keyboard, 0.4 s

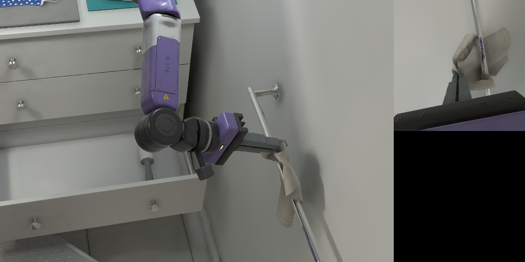R 242 958 784, 91 35 21, -34 94 -8, 2. Camera 2180, 7 76 64, 100 -9 0

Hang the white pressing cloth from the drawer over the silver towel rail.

> a35 f63 s9 i1 l4 x2
